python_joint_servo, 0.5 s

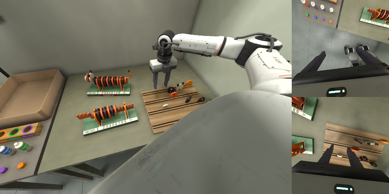R joints 75 69 -80 95 -95 87 46, 455 -409 139, -1 0 -100, -34 -94 0, 56. L joints 116 64 -89 118 -68 106 -123, 360 280 343, 0 0 -100, 0 -100 0, 128. Torso joints 372. Base. Head -38 49. Camera 131 -48 588, 51 -40 -76, -61 -79 0
right.servo_j([1.317, 1.196, -1.400, 1.655, -1.666, 1.518, 0.799])
right.gripper.move(0.056)
left.servo_j([2.019, 1.117, -1.551, 2.060, -1.189, 1.843, -2.143])
left.gripper.move(0.128)
torso.move(0.372)
base.move(0.000, 0.000, 0.000)
head.move(-0.661, 0.861)

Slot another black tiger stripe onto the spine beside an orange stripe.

right.servo_j([1.267, 1.292, -1.384, 1.539, -1.648, 1.463, 0.931])
